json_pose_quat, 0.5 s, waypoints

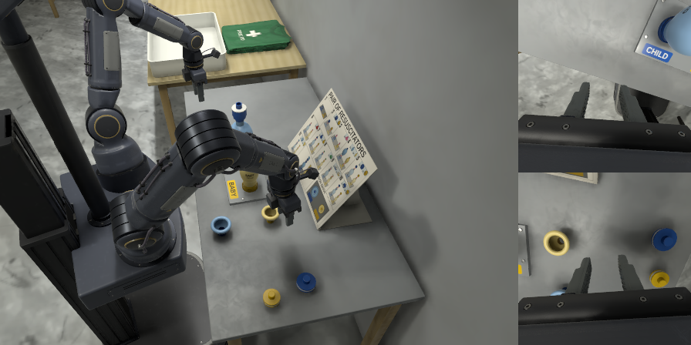R 441 -232 887, 10 0 -100, 0 -100 0, 38. L 402 379 942, 0 0 -100, 0 -100 0, 42. Base. Camera 94 -796 1749, 30 63 -72, 90 -44 -1
{"right": {"position": [0.441, -0.232, 0.887], "rotation": [0.001, -0.999, -0.001, -0.049], "gripper": 0.038}, "left": {"position": [0.402, 0.379, 0.942], "rotation": [0.001, 1.000, 0.000, 0.002], "gripper": 0.042}, "base": [0.000, 0.000, 0.000]}

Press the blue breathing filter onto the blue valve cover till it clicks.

{"right": {"position": [0.436, -0.378, 0.801], "rotation": [0.000, -1.000, 0.002, -0.001]}, "left": {"position": [0.402, 0.378, 0.942], "rotation": [0.000, 1.000, 0.000, 0.003]}}
